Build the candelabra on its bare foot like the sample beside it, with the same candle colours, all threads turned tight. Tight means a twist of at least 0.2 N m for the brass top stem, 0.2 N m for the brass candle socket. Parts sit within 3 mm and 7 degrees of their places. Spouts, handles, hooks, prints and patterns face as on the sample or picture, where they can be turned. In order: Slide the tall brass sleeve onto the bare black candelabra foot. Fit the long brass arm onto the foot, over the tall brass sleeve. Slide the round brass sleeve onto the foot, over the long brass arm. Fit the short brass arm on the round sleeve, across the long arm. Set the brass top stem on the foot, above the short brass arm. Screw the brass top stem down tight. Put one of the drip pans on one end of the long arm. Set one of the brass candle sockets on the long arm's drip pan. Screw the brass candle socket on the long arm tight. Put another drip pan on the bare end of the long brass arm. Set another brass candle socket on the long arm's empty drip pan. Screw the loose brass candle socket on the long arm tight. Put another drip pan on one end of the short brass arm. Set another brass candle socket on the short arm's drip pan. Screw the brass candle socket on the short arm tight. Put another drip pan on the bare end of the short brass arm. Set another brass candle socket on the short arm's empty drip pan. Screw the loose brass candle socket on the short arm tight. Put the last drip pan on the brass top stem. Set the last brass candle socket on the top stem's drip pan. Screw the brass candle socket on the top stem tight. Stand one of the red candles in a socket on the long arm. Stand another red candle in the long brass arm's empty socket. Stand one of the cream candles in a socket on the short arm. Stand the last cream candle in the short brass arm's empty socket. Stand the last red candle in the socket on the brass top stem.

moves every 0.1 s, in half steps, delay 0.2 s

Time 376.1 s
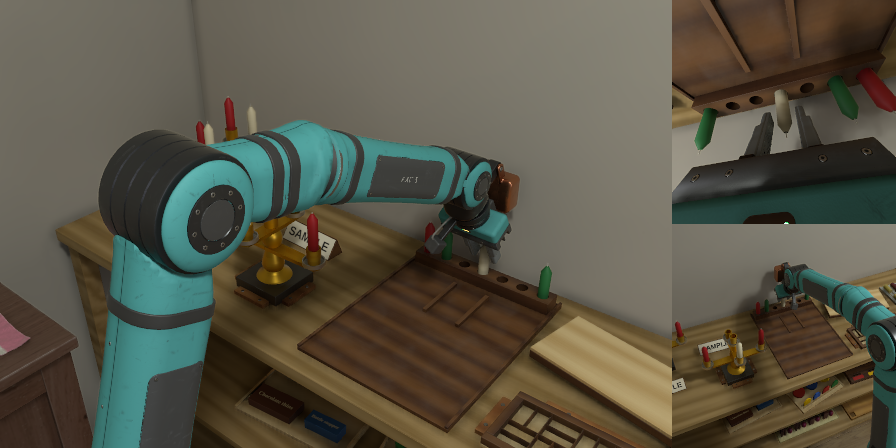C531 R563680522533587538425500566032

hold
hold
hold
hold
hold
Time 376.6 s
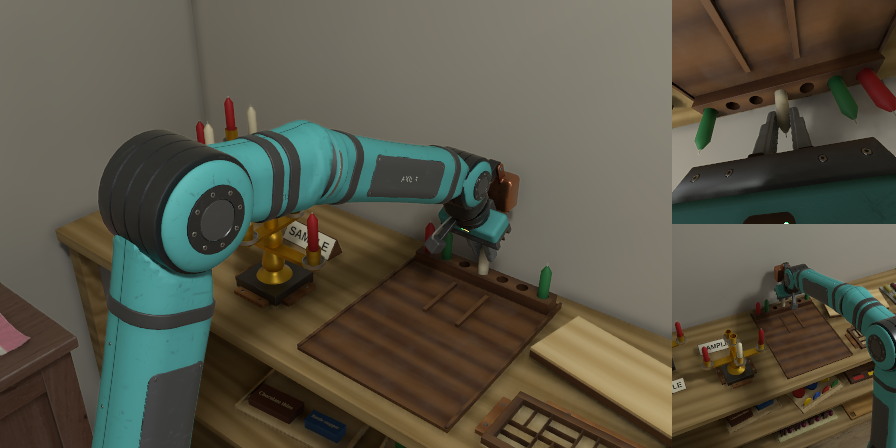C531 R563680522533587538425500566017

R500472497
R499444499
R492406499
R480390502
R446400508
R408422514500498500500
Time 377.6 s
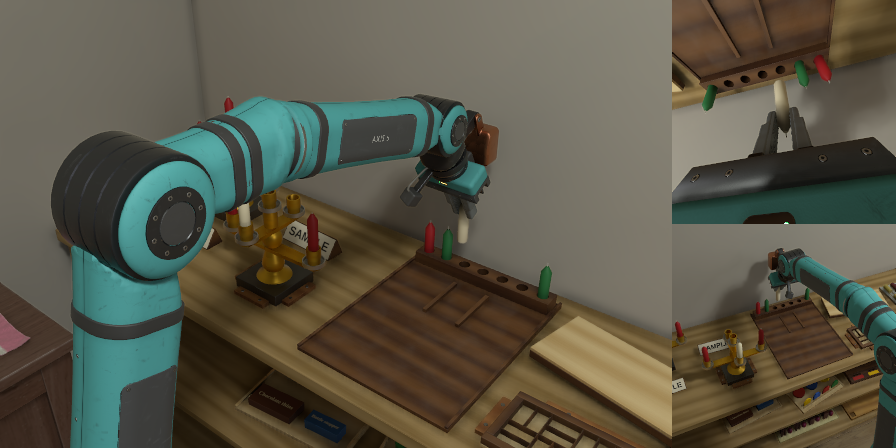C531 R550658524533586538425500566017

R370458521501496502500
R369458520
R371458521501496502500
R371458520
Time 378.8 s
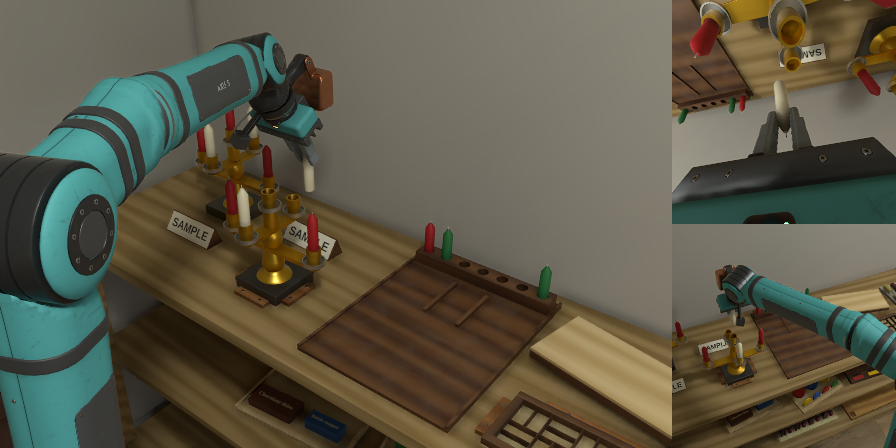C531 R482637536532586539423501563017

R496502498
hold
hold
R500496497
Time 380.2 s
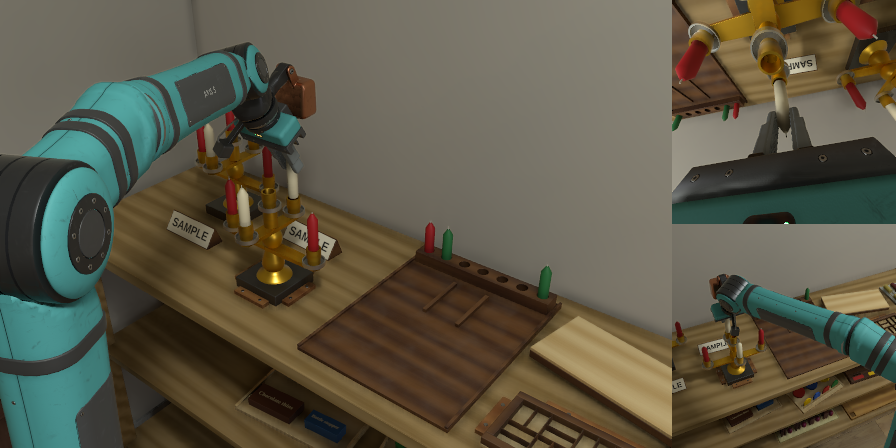C531 R477642537531586539422500562017

R500522497
R500522497
R500518497
R500508497
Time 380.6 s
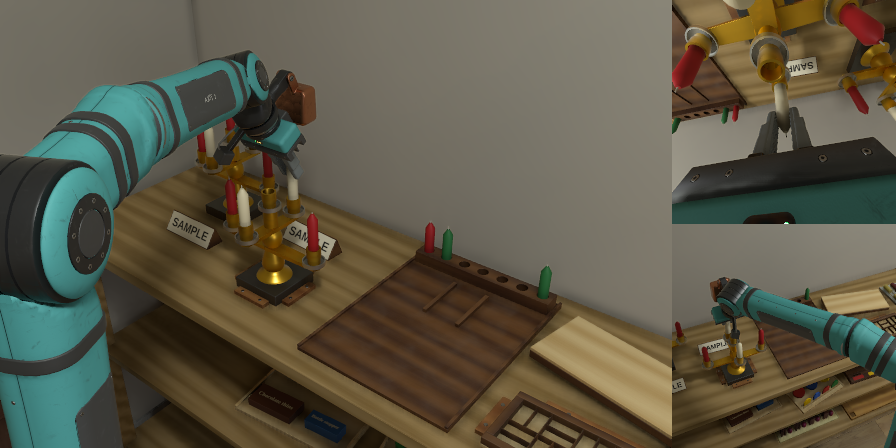C531 R477645537531586540422500562017

R500500497
R500496497
R500494497
hold
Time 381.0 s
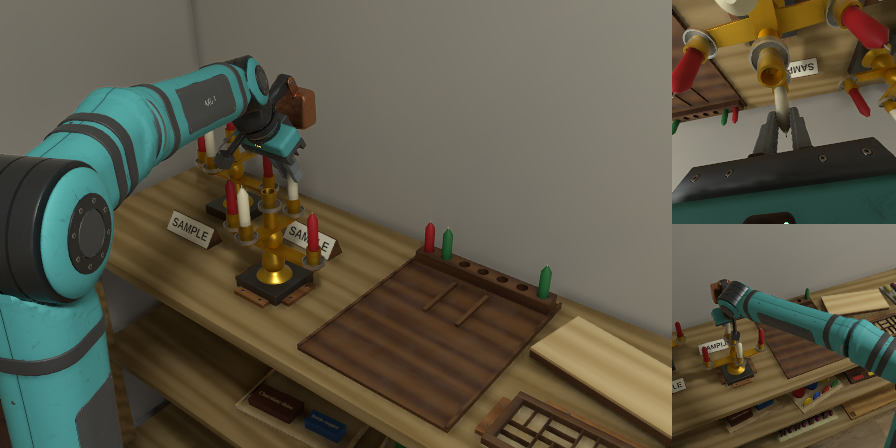C531 R477647537532586540422500562017

R500494497
hold
hold
R500494497501500502514
hold
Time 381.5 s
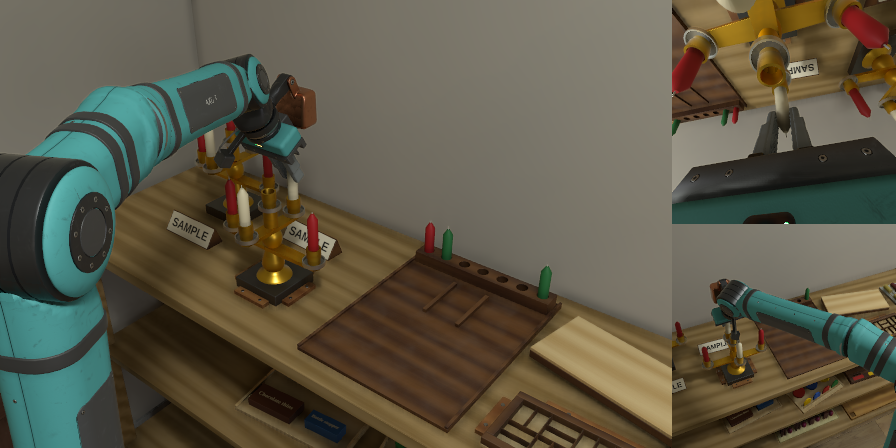C531 R477647537531587539422500562017

hold
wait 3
R500484497
R500462497
R509434498502496499500
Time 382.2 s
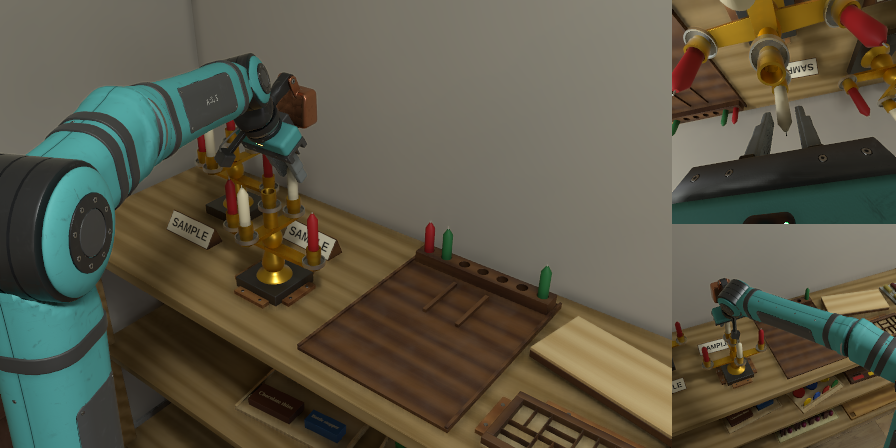C531 R477646537531587539422499562031

R526418500502488499500
R551434500500478500500
R578480504500466500500
R594526505500458500500
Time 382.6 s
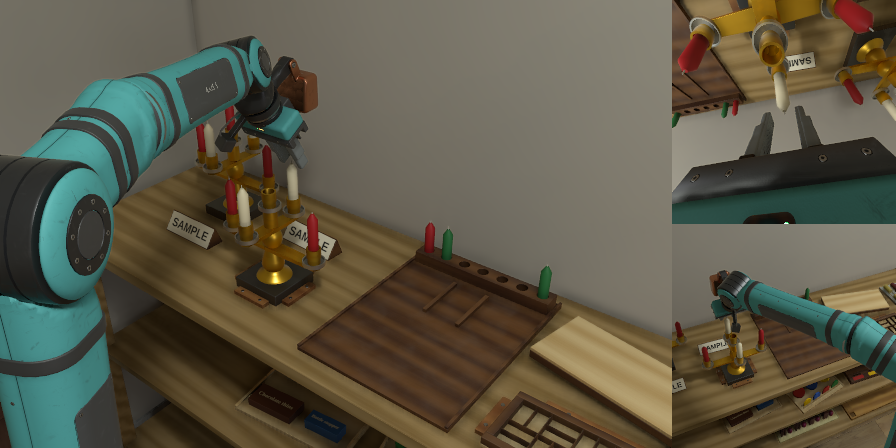C531 R478637537530586540420500560031

R600552506500454500500
R602560505500454500500
R602562503499454498500
R601564504501454497500
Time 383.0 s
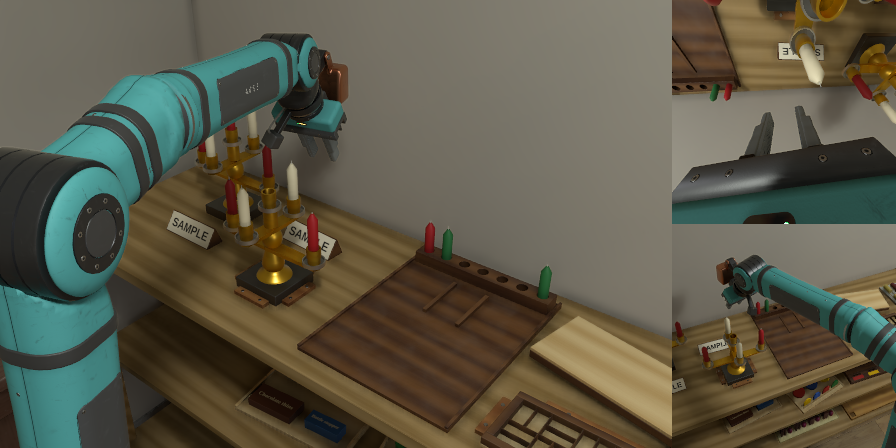C531 R493638538520587546408499540031

R601564503502454499500
R601564504500454500500
R601564503500454500500
R600562504500454498500
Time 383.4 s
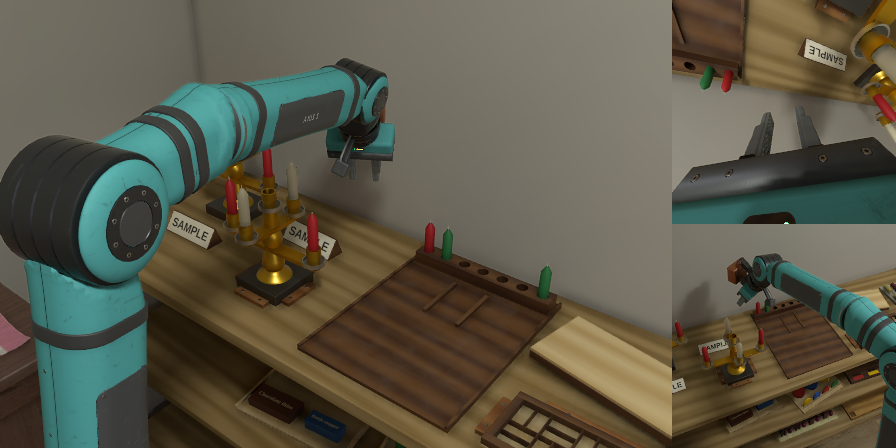C531 R511650540506587550401500513031

R600562501500454500500
R590556501500458500500
R575546501500466500500
R549528501500476498500
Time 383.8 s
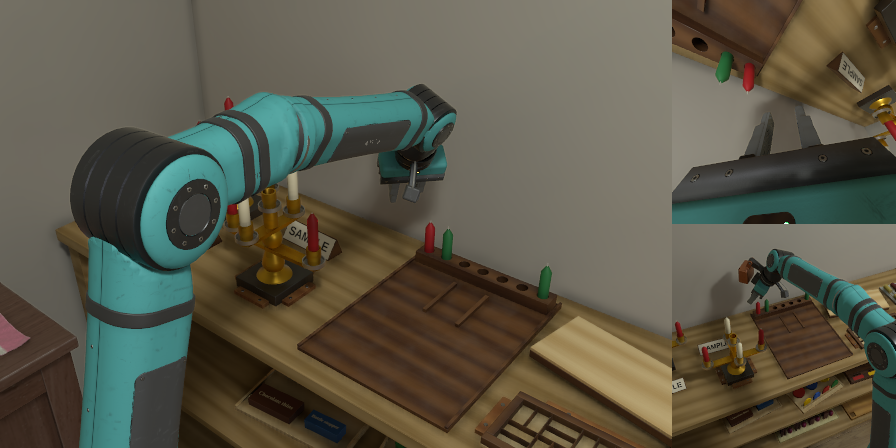C531 R529662541492587549401500485031

R523512498
hold
hold
hold
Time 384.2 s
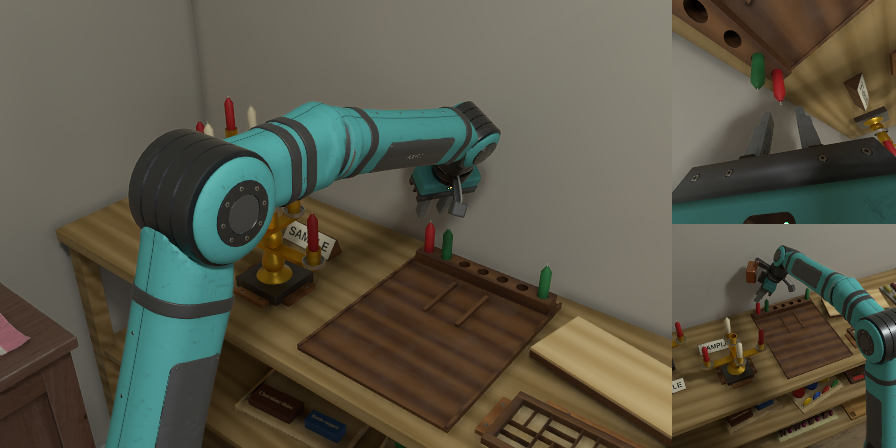C531 R540668541484587547405500468031

hold
R500514500
R500530500
R500546500
R499550497
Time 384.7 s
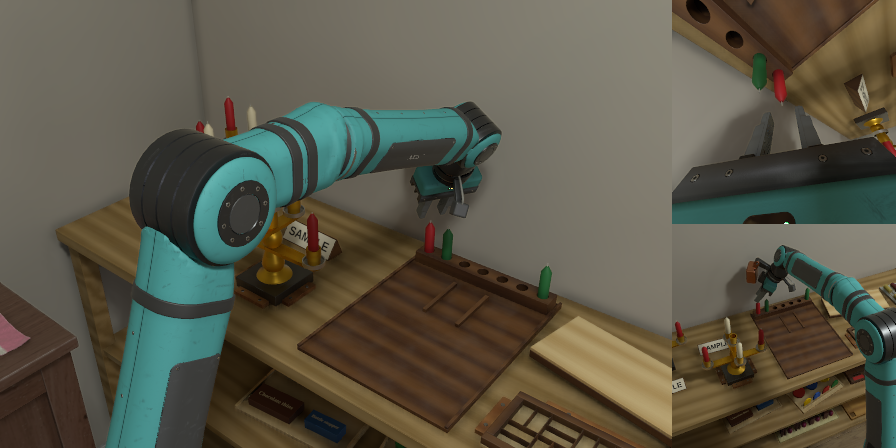C531 R540669541484587547405500468031

R499546497
R499536497
R501518498
hold
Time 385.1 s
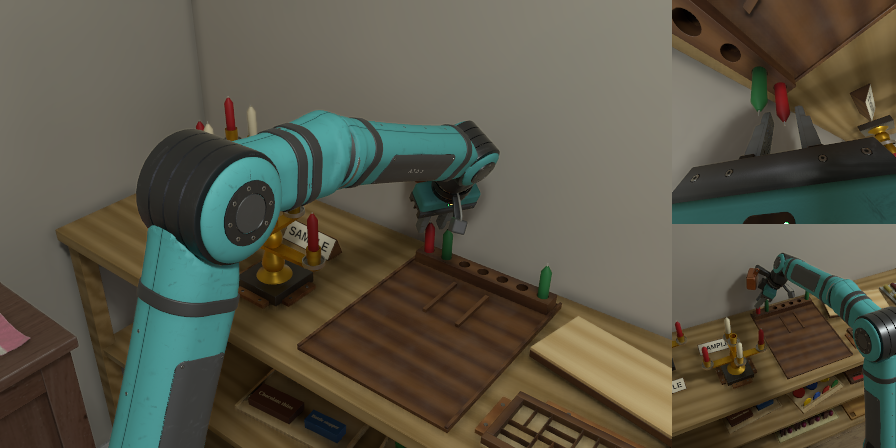C531 R540678541484587547405500468031

hold
hold
R498498499500500500469
hold
hold
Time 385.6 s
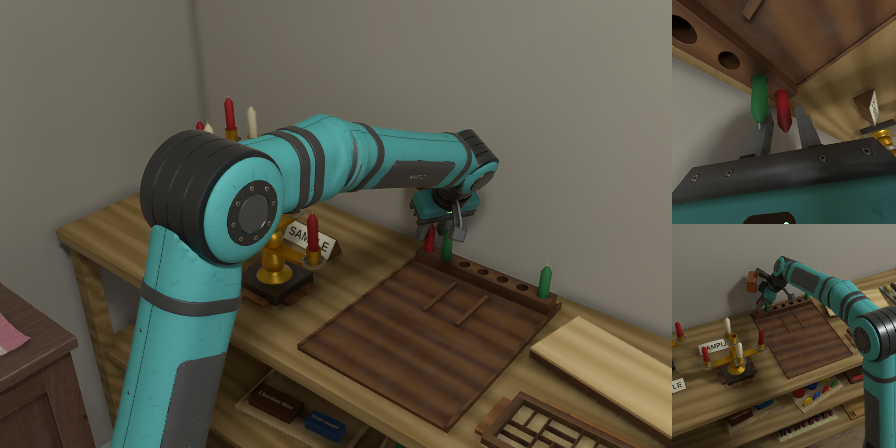C531 R540680541484587547405500468031

hold
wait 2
R499476497
R499452497
R491416495
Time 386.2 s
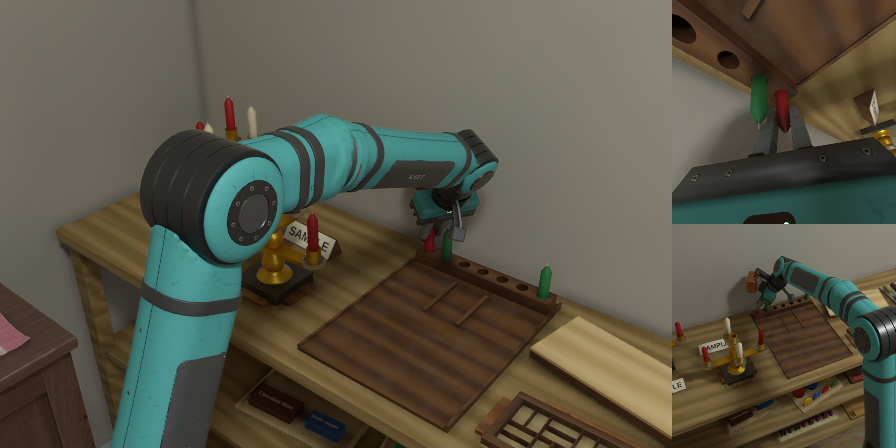C531 R540680541485587547405500468018

R479400493
R449400487
R420416481502498501500
R398430478
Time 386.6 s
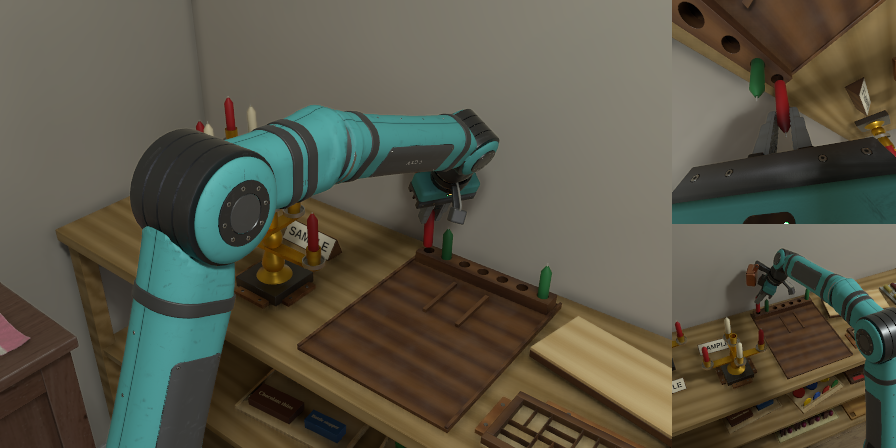C531 R538669541484587547405500468018

R389436478
R390438477500498500500
R392438476
R392438475
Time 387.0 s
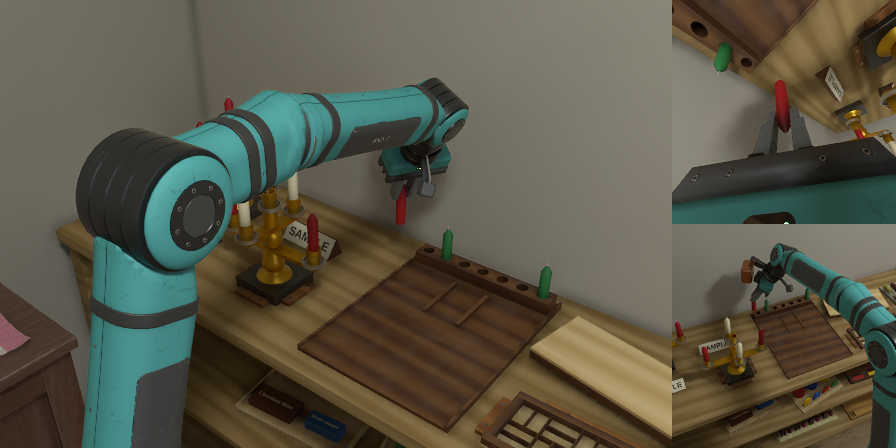C531 R520654537484587548405501467018

R390438474500498500500
R390438476
R390438476
R392436476502498501500
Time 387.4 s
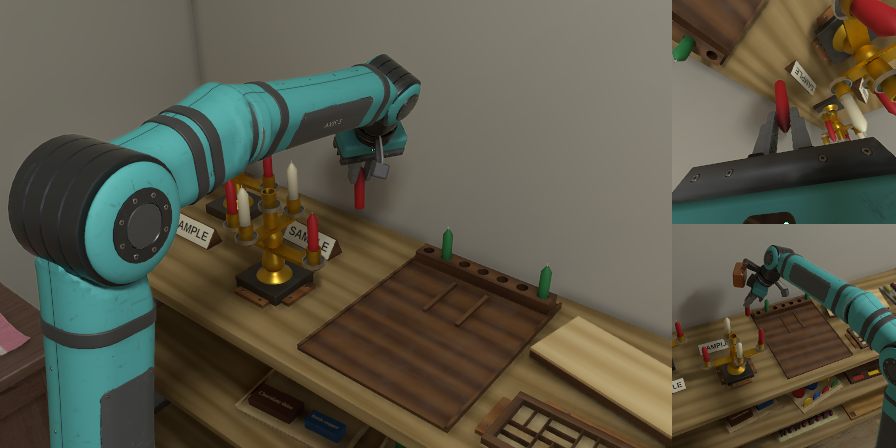C531 R501644533484587547406501467018

R392438474
R392442474499496502500
R394446474499496502500
R411458480
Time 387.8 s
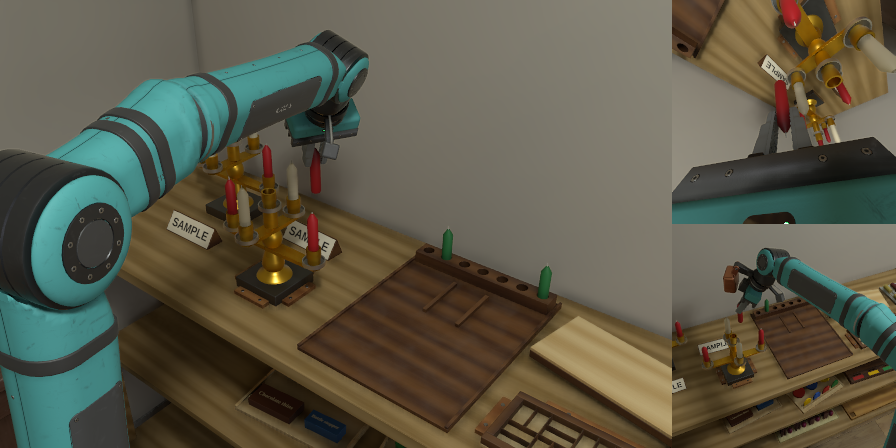C531 R484635530484587547406501466018

R434468484
R463484490
R483496494
hold
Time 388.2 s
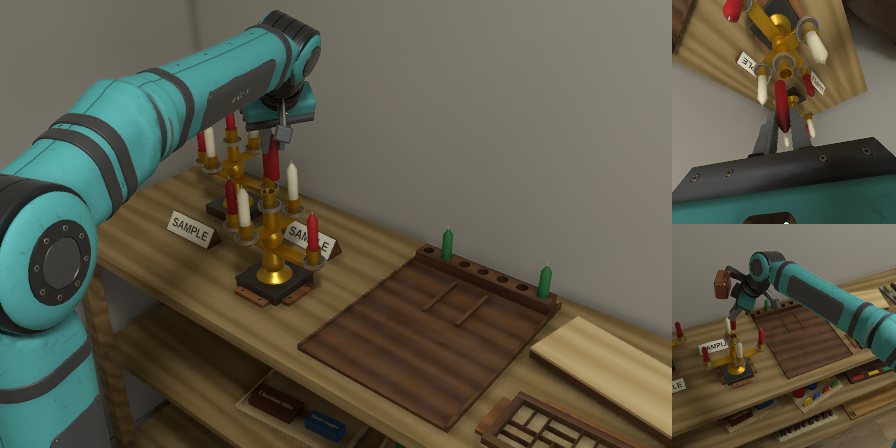C531 R468627526483587547407501464018

hold
hold
R501512498
R503526499
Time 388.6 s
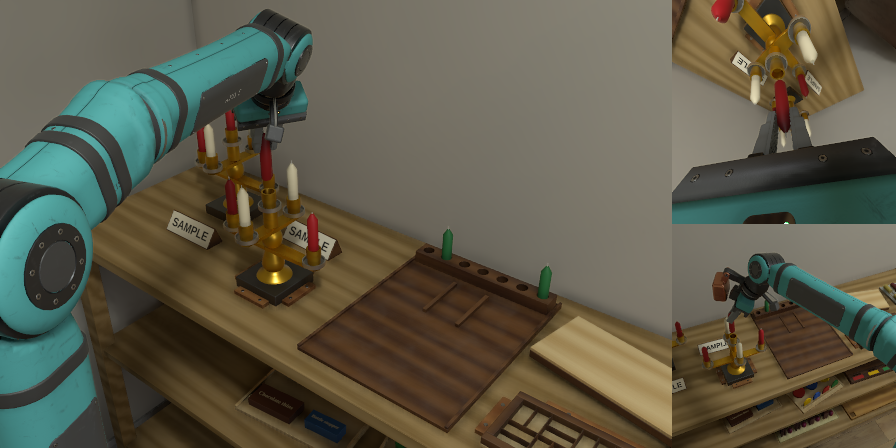C531 R466627526483587547407500464018

R503534499
R501528498
R500522496
R499518497
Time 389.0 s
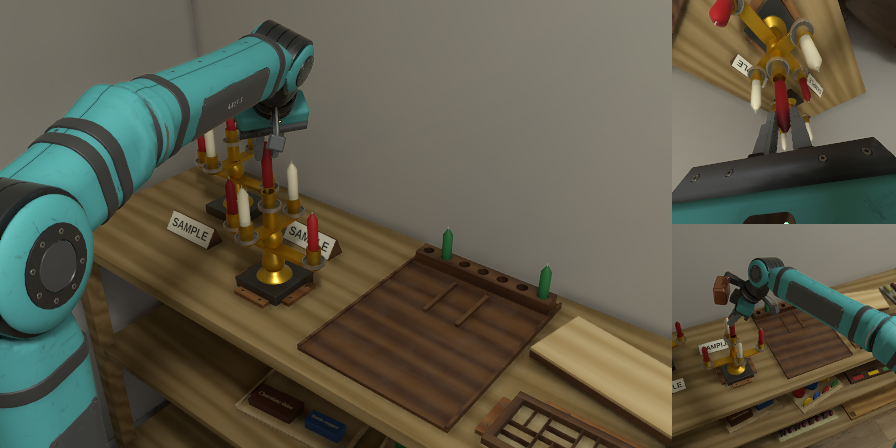C531 R466631526483587547407501464018

R501518498
R501520498
R501522498
R499522497
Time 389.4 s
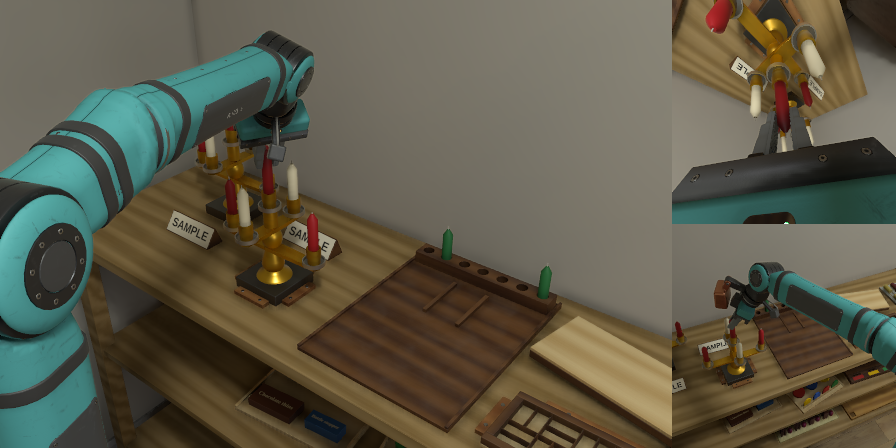C531 R466635526483587547407501464018

R498518499
R498510499
R500500500498500499500
R500494500
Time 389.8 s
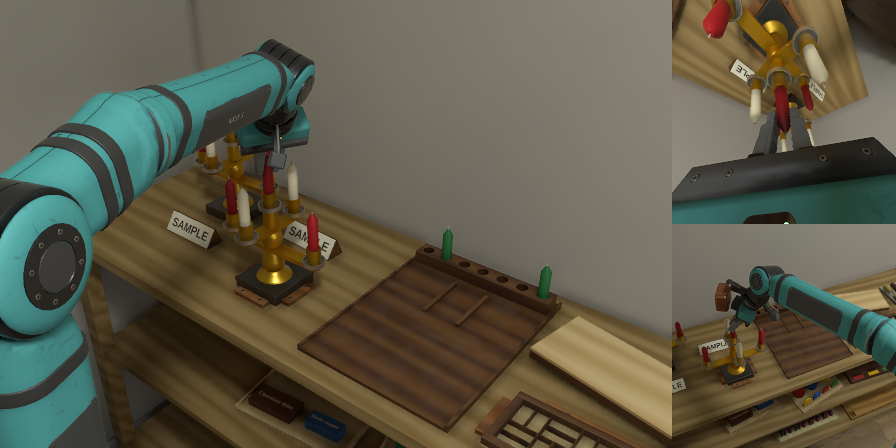C531 R466637526483586547407501464018

hold
hold
hold
R499494497503500499523
